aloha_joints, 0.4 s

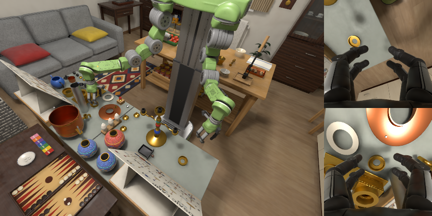R joints 25 14 37 43 141 117 85, 536 -407 74, -1 1 -100, 85 52 0, 66, tips 18 -41 147, 18 41 147, -18 40 146, -18 -40 146. L joints 30 -28 86 51 127 139 65, 414 389 184, 0 0 -100, -86 52 0, 42, tips 18 29 146, 18 -29 147, -18 -29 147, -18 29 147. Torso joints 733. Base. Camera 973 398 883, -60 -34 -72, -57 82 10
[0.528, -0.493, 1.505, 0.886, 2.215, 2.431, 1.138, 0.33, 0.018, 0.029, 0.146, 0.018, -0.029, 0.147, -0.018, -0.029, 0.147, -0.018, 0.029, 0.147, 0.433, 0.247, 0.649, 0.753, 2.462, 2.035, 1.478, 0.52, 0.018, -0.041, 0.147, 0.018, 0.041, 0.147, -0.018, 0.040, 0.146, -0.018, -0.040, 0.146, 0.733, 0.000, 0.000, 0.000]

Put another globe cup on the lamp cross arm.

[0.528, -0.493, 1.505, 0.885, 2.213, 2.432, 1.138, 0.33, 0.018, 0.029, 0.146, 0.018, -0.029, 0.147, -0.018, -0.029, 0.147, -0.018, 0.029, 0.147, 0.457, 0.285, 0.605, 0.737, 2.493, 1.988, 1.506, 0.52, 0.018, -0.041, 0.147, 0.018, 0.041, 0.147, -0.018, 0.041, 0.147, -0.018, -0.040, 0.146, 0.733, 0.000, 0.000, 0.000]
